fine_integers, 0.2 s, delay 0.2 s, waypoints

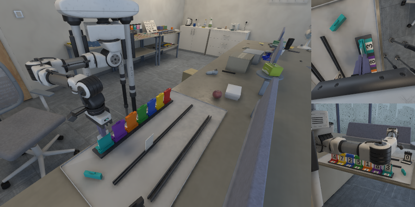R 662 -164 113, 0 0 -100, -91 -42 0, 1. Base. Camera 1147 -172 567, -73 39 -56, 46 89 2
66209,-16429,11318,-26491,16863,76,56,0,0,0

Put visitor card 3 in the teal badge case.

66259,-16344,10487,-26504,16874,61,0,-59,27,1
